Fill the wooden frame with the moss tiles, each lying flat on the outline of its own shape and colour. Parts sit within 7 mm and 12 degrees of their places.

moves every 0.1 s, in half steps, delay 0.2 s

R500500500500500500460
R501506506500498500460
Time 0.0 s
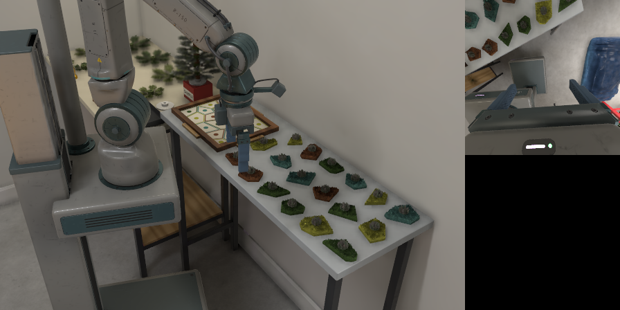C533 R501650478500600500521500402110e430549510

R504514518500496500460
R506530540500494500471
R509546559500490500500
R513560579500486500500
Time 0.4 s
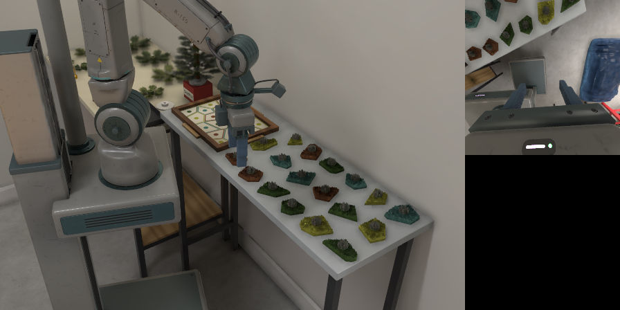C533 R502651480500600500523500403054e431549510

R516568589500484500500
R517572595500484500500
R515574597500484500500
R515574597500484500500
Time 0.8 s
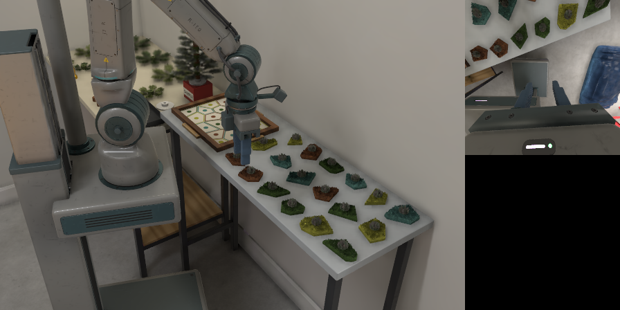C533 R504664496500600500532500405040e436549511

R515574597502482500500
R517574597502482498500
R517574597502484498500
R514570591500484500500
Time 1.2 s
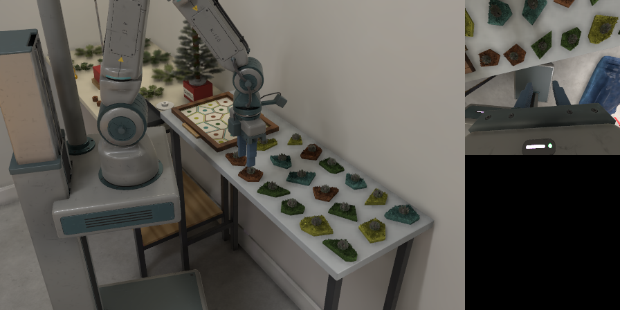C533 R508679516500600500543500410040e451551515

R513562583500486500500
R512548563502488500500
R508530541
R504516520502496500500
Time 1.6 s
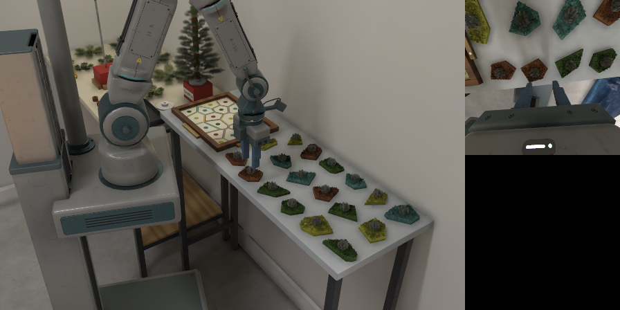C533 R511693533500600499552500414040e467556523

R501506510
hold
hold
R500502498
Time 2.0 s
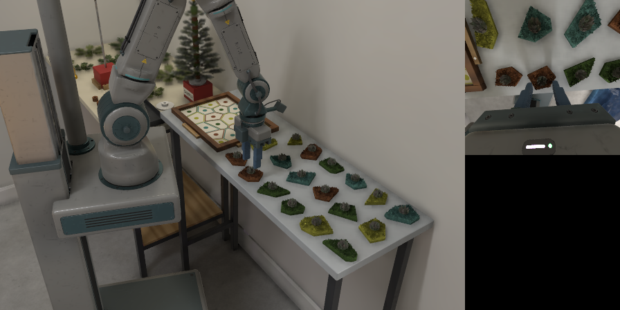C533 R511696538500600500554500416040e472559526

R500518498
R498534498500502500500
R498538500
R498528500
R498516500
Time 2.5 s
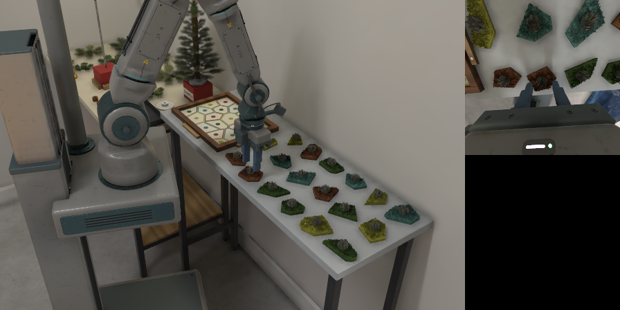C533 R511699537500600500554500416040e476560527

R500506500500500498479
hold
hold
hold
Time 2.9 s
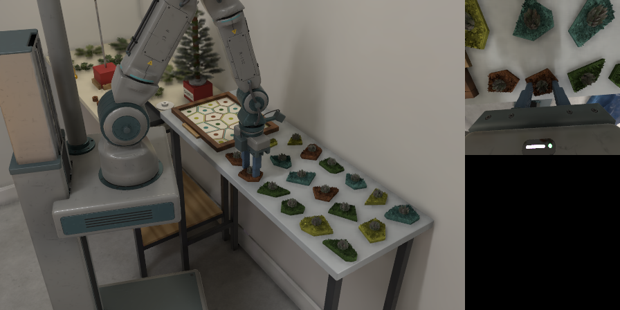C533 R511703537500600500553500415027e479563528

R500498498
R500484500
R498468502
R497448512
R493438529
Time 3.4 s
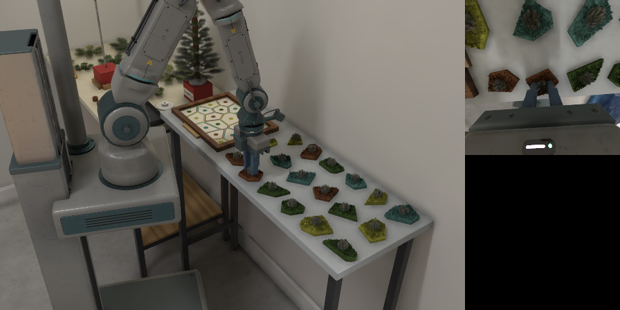C533 R511703537501600500553500415021e478562528

R488446563500504500500
R482466596500508500500
R479486622500512502500
R474496635500514502500
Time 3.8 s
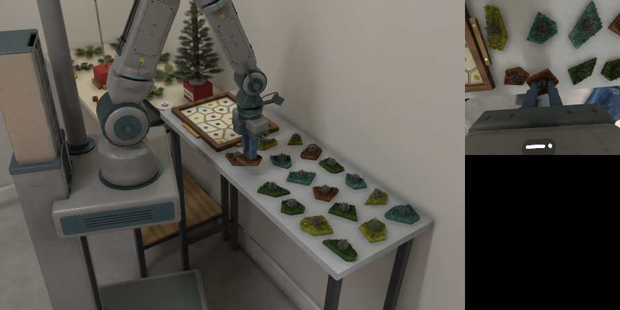C533 R510691543501600500553500415021e467557528

R472500639500516500500
R472500641500516500500
R472500639500516500500
R472500639502516500500
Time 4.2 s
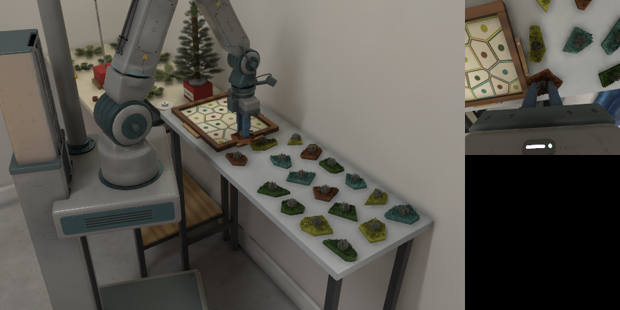C533 R506689566500600500546500411021e465558539

R472500639502516500500
R472500639502516500500
R474500639500514500500
R474500639500514500500
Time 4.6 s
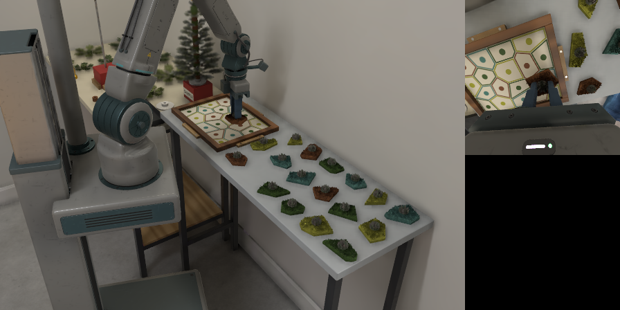C533 R500689598500600500534500406021e463564554

R474500637502514500500
R474500631502514500500
R476502615502512500500
R480508594502508500500
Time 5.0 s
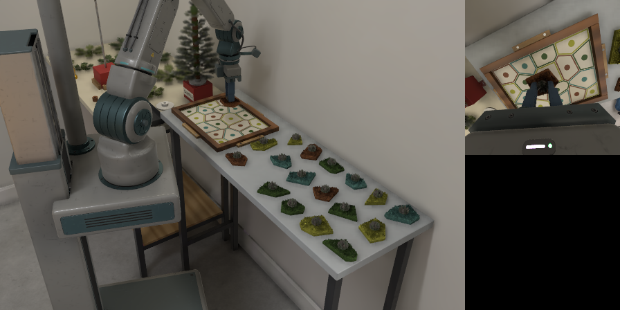C533 R495690626500600499524499403021e462572569

R489514561
R495516533
R499510512
R498504504500500500500
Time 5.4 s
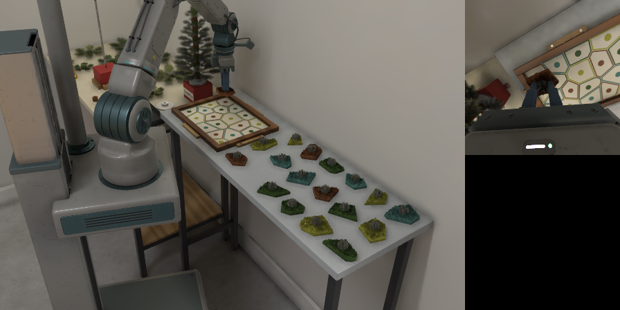C533 R492691645500600500518500402021e460582580

hold
hold
hold
hold
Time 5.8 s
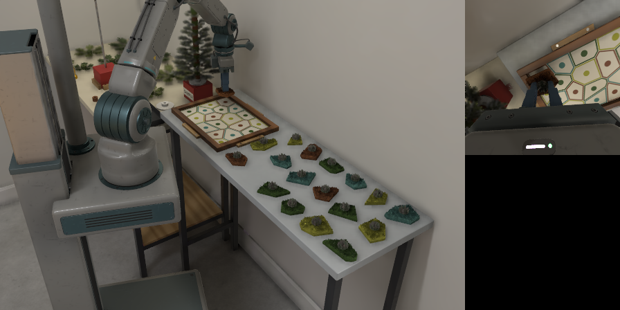C533 R491693647500600500518500402021e460584582

R502518500
R502534502
R500542502
R500534502
R500526502
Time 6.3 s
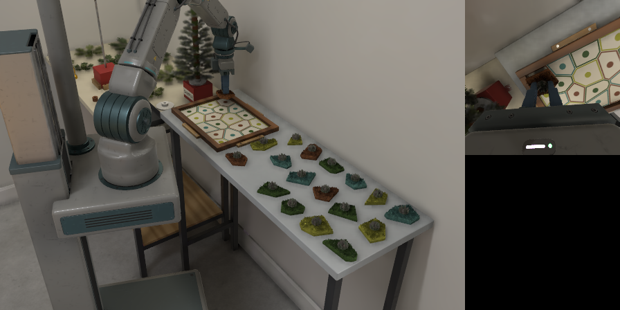C533 R492696647500600500518500402021e461585583

R500518504
R500510502
hold
hold
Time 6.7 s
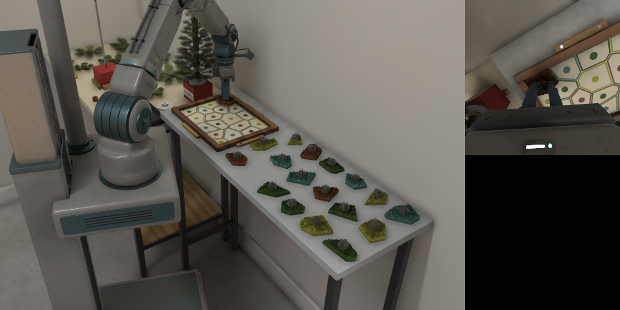C533 R492701648500600500518500402021e462589585

hold
R500500500500500500509
R500496500
R500486500
R500472496
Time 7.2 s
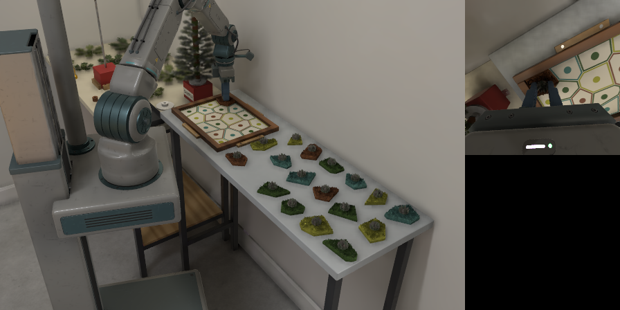C533 R492702648500600500518500402025e462589585

R505460486
R513458469500496500510
R529466439500486500500
R540482412500472500500
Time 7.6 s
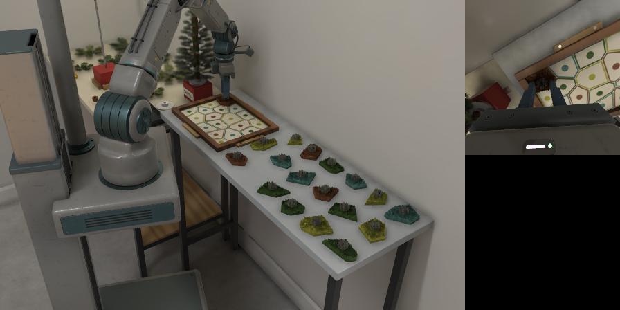C533 R492697647500600500518500402030e461586583

R551494391500460500500
R554498381500452500500
R553500379500448502500
R553500379498446500500
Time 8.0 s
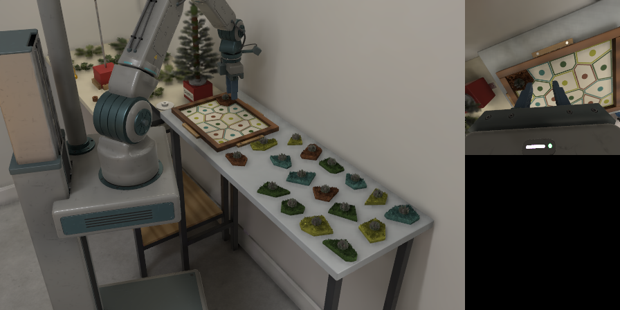C533 R499693631500600500535500406040e465577573

R555500379498446500500
R553500379498448500500
R553500379500450500500
R550500385500454500500
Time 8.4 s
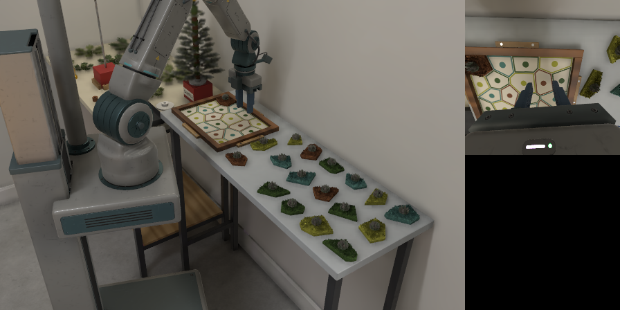C533 R509693607500600500566500425040e473570558

R543504402498464500500
R535506423498476500500
R524512450
R512514473
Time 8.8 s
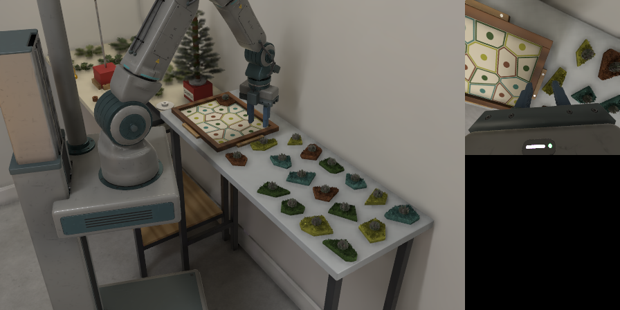C533 R519693584500600500586500449040e479567543

R505512490500500500500
hold
hold
hold
